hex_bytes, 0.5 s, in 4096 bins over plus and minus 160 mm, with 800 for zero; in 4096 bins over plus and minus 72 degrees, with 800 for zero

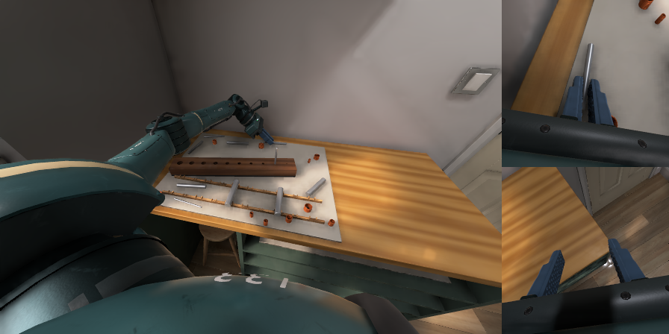R 540 186 81, 37 77 52, 82 -1 -57, 60. L 84 397 611, 70 71 -9, -12 0 -99, 9. Base. Head 35 42. Camera 419, 0 67 74, 100 0 0

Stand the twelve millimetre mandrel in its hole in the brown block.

8008008008008008007528BA83A72C8347F9847FFF800800800800800
